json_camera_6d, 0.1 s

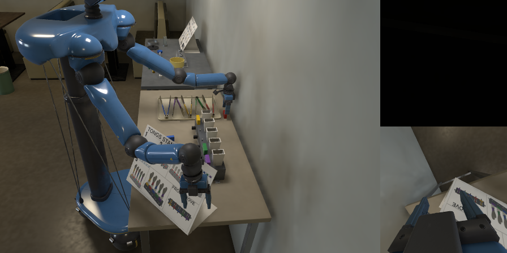R 26 290 998, 12 88 45, -98 4 18, 79. L 239 -117 1783, -5 81 58, 6 58 -81, 79. Base. Camera 992, 4 -81 -58
{"right": {"position": [0.026, 0.290, 0.998], "rotation": [-0.142, 0.467, -0.873, -0.983, 0.039, 0.181], "gripper": 0.079}, "left": {"position": [0.239, -0.117, 1.783], "rotation": [0.997, 0.004, 0.071, 0.055, 0.585, -0.809], "gripper": 0.079}, "base": [0.000, 0.000, 0.000]}

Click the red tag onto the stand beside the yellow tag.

{"right": {"position": [0.026, 0.290, 0.998], "rotation": [-0.142, 0.467, -0.873, -0.983, 0.039, 0.181], "gripper": 0.079}, "left": {"position": [0.239, -0.116, 1.783], "rotation": [0.997, 0.004, 0.071, 0.055, 0.585, -0.809], "gripper": 0.079}, "base": [0.000, 0.000, 0.000]}
